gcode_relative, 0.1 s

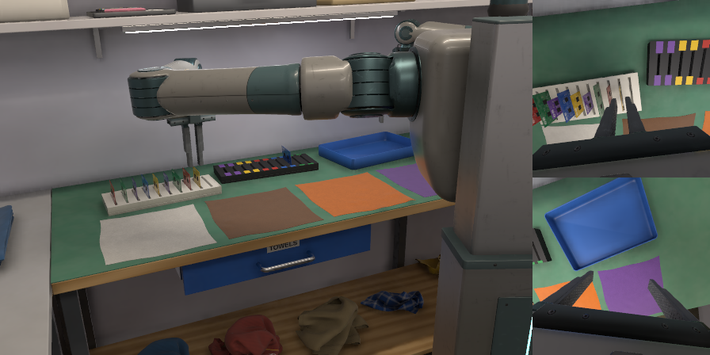R 669 28 160, 0 0 -100, 0 -100 0, 128. L 490 662 91, 0 0 -100, 45 -89 0, 19. Base. Camera -877 389 534, 94 5 -34, 4 -100 -4

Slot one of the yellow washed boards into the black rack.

T2 G91 G1 X0.1 Y0.3 Z-5.9
